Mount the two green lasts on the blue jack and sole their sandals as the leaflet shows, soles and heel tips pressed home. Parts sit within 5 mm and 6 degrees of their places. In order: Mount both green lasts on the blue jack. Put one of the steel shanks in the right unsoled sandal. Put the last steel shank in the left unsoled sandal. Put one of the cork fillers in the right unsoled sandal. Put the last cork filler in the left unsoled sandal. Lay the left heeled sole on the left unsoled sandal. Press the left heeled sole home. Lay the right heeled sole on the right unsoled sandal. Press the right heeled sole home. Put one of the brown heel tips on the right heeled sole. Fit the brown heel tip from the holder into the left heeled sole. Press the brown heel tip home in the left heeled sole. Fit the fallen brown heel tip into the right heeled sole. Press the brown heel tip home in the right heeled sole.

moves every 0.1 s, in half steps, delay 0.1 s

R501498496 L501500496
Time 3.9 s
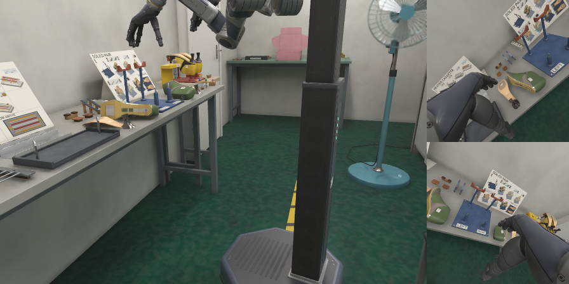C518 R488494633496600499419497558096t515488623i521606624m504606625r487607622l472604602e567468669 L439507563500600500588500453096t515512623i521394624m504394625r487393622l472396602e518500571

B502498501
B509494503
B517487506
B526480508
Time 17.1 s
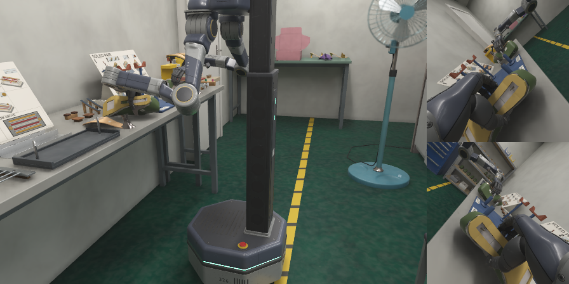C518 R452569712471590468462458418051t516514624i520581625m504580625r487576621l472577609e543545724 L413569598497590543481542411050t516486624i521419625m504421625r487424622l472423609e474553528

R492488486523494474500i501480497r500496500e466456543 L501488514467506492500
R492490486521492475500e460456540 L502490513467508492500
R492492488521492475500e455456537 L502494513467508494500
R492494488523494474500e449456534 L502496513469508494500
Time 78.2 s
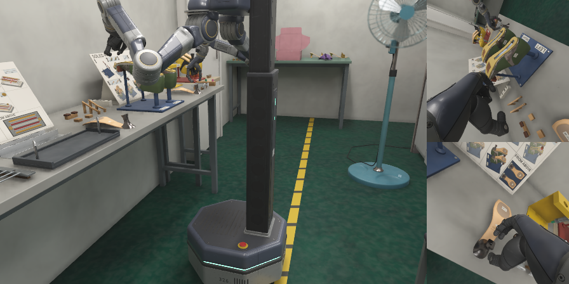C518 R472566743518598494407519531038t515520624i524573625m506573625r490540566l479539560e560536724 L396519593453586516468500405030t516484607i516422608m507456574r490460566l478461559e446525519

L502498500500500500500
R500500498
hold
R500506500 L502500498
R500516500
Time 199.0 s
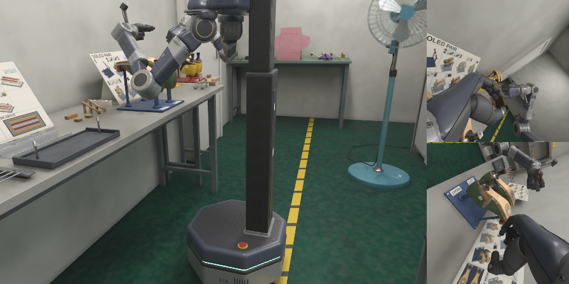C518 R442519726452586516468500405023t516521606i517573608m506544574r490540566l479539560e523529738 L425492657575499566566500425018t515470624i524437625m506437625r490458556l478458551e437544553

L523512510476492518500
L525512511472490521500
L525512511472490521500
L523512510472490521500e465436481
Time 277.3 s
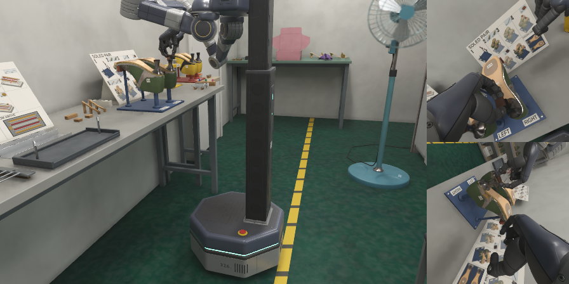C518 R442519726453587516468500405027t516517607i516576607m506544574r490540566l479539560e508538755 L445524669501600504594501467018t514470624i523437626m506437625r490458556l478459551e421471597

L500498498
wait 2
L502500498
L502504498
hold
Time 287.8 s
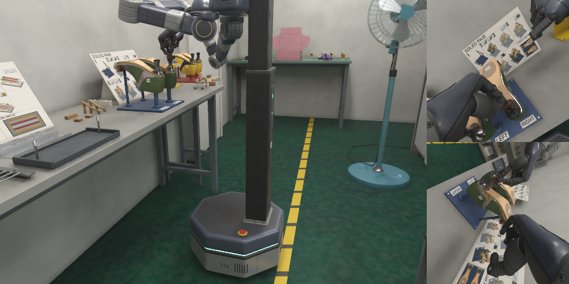C518 R442519726453587516468500405027t516517607i516576607m506544574r490540566l479539560e508538755 L445522669503599510592501460000t515457623i523451625m505451624r490457556l478458551e420474591

L503494496
hold
L500500498
Lt502489496i499506498m500504498r500499499
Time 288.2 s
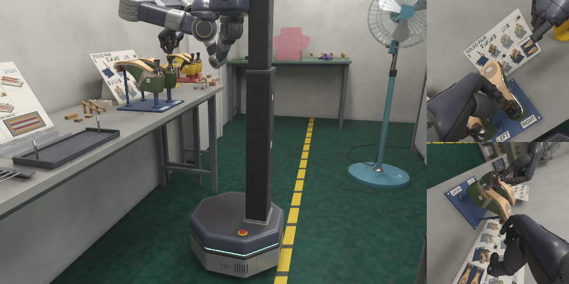C518 R442519726453587516468500405027t516517607i516576607m506544574r490540566l479539560e508538755 L445520669503599510592501460000t515457623i523451625m505451624r490457556l478458551e421473591

Lt501498499i500502499m501500500l500499499
Lt500499500i500501500m500499501r500500501l501500501
L500500498t500499499r500501503l501501503
Lr500502504
Ll501501503
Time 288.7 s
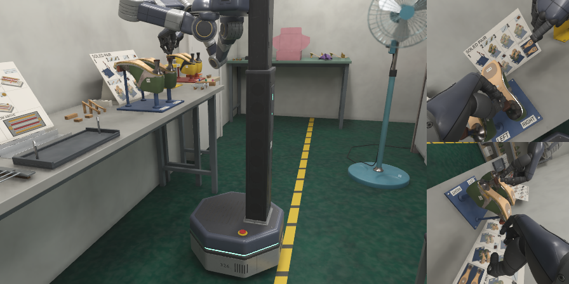C518 R442519726453587516468500405027t516517607i516576607m506544574r490540566l479539560e508538755 L445520669503599510592501460000t515458624i524450626m506450625r490457556l478458551e421473591

L502500498t500497499r500501502
Lm501501500
L499492492500502502500t500499500i500498500m501498500r500500501
L492476478499504504500t500513502i502485502m501485502r500500502l500500502
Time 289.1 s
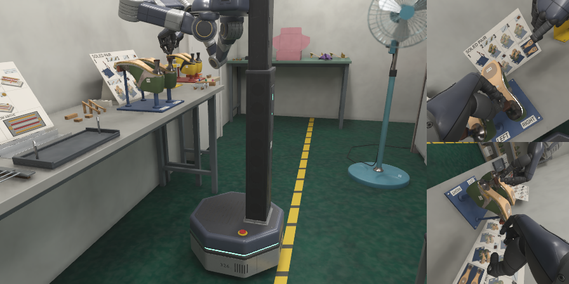C518 R442519726453587516468500405027t516517607i516576607m506544574r490540566l479539560e508538755 L445520669503599510592501460000t515459623i524450626m506450625r490459560l479459554e421473591

L481470458501510508500t500527501i503472501m501472501r500502504l500500503
L471476436498518514500t500529500i502469500m500470500r500502504
L464484420497524518500i499479498r500501503e521550384
L461490414496526520500i498489498r500500502l500500501
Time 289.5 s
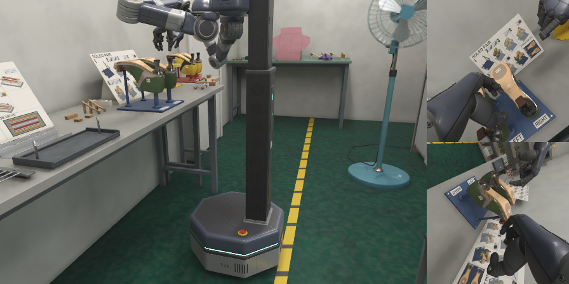C518 R442519726453587516468500405027t516517607i516576607m506544574r490540566l479539560e508538755 L439515659496600508587508451049t515485625i526423627m507420626r490460564l479460557e422475578

L459494411496528522500i498496499
L457498411496528522500l500501501
L457498411496528522500
L457500409494528521500l500501501e604624409
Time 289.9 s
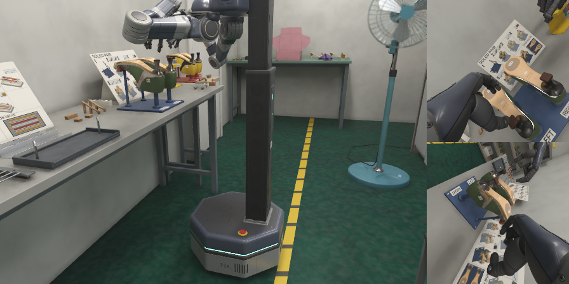C518 R442519726453587516468500405027t516517607i516576607m506544574r490540566l479539560e508538755 L429514640482598509573519434060t515491624i524416626m507415626r490460565l478460558e434492550

L459502409494528521500e611622435
L459502411494528523500e611610459
L458502415494528521500e597592479
L460502418494526519500e580576494
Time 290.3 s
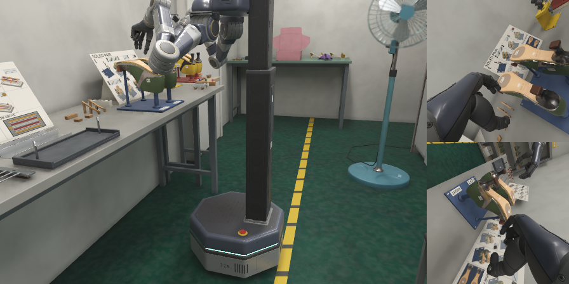C518 R442519725453587516468500405027t516517607i516576607m506544574r490540566l479539560e508538755 L419514620469594511554527420060t515491624i524416626m507415626r490460566l478461559e458518534

L464502427495522517500e558556502
L471502438496516513500e538534505
L479502458
L491500480500502502500
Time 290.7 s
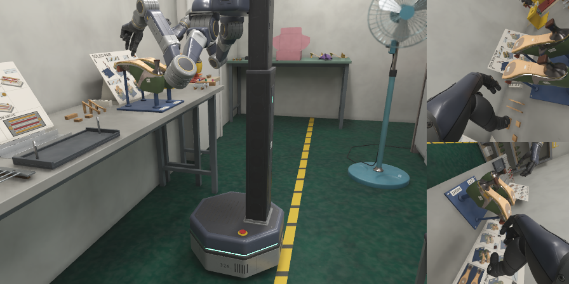C518 R442519725453587516468500405027t516517607i516576607m506544574r490540566l479539560e508538755 L411514605460591514539530413060t515491624i524416626m507415626r490460566l478461559e472531534

hold
hold
hold
hold
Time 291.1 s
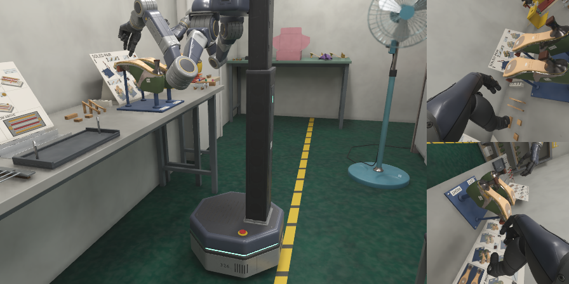C518 R442519726453587516468500405027t516517607i516576607m506544574r490540566l479539560e508538755 L410514604460591514538530413060t515491624i524416626m507415626r490460566l478461559e473532535

hold
L504498503
hold
hold
hold
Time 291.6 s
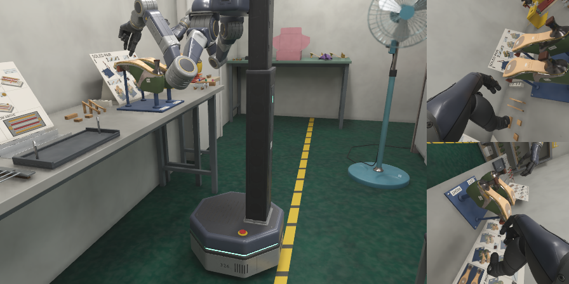C518 R442519726453587516468500405027t516517607i516576607m506544574r490540566l479539560e508538755 L411514605460591514538530413060t515491624i524416626m507415626r490460566l478461559e472532535

hold
hold
hold
hold
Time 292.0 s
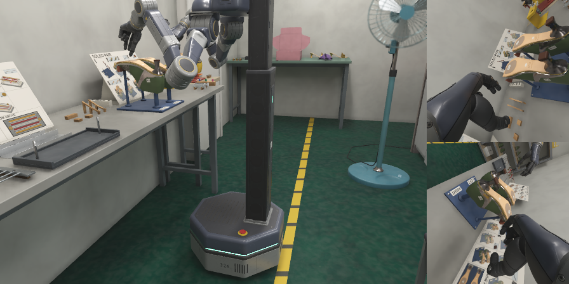C518 R442519726453587516468500405027t516517607i516576607m506544574r490540566l479539560e508538755 L411514605460591514538530413060t515491624i524416626m507415626r490460566l478461559e472532534

hold
hold
hold
hold
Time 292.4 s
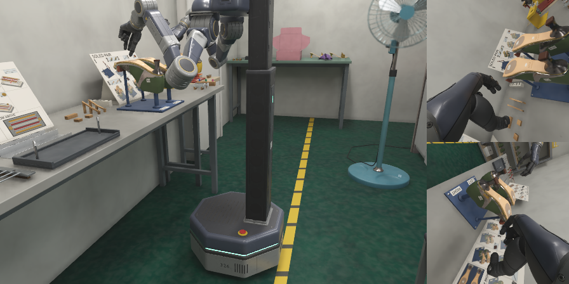C518 R442519726453587516468500405027t516517607i516576607m506544574r490540566l479539560e508538755 L411514605460591514538530413060t515491624i524416626m507415626r490460566l478461559e472532535

done
